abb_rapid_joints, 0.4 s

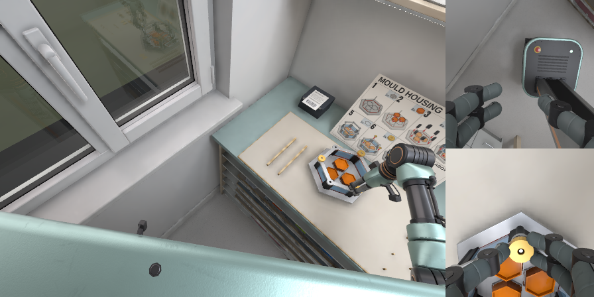R joints 9 30 81 30 -91 -117, 456 -436 102, 0 1 -100, -39 92 1, 18, tips 0 -18 145, 12 16 147, -12 18 146. L joints -55 1 136 1 -81 91, 131 240 107, 0 0 -100, 0 -100 0, 38, tips 0 28 146, 12 -27 147, -12 -27 147. Torso joints 930. Base. Camera 119 9 826, 51 8 -86, 15 -99 0
T_ROB_R: MoveAbsJ [8.6,29.8,81.0,29.8,-90.8,-117.1], vmax, fine, tool0;
T_ROB_R: g_MoveTo 17.8;
T_ROB_R: Set_thumb [0.0,-18.4,145.1];
T_ROB_R: Set_index [11.5,15.6,146.6];
T_ROB_R: Set_middle [-11.5,17.5,146.4];
T_ROB_L: MoveAbsJ [-55.2,1.2,135.8,0.6,-80.7,90.9], vmax, fine, tool0;
T_ROB_L: g_MoveTo 38.3;
T_ROB_L: Set_thumb [0.0,28.4,145.7];
T_ROB_L: Set_index [11.5,-27.0,146.6];
T_ROB_L: Set_middle [-11.5,-27.0,146.6];
Set_torso [929.9];
Set_base [0.0,0.0,0.0];

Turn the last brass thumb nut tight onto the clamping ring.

T_ROB_R: MoveAbsJ [8.2,29.9,81.4,29.8,-90.5,-64.2], vmax, fine, tool0;
T_ROB_R: g_MoveTo 2.8;
T_ROB_R: Set_thumb [0.0,-11.2,142.9];
T_ROB_R: Set_index [11.5,9.2,144.1];
T_ROB_R: Set_middle [-11.5,12.1,144.7];
T_ROB_L: Set_thumb [0.0,28.2,145.6];
T_ROB_L: Set_index [11.5,-26.8,147.0];
T_ROB_L: Set_middle [-11.5,-26.8,147.0];
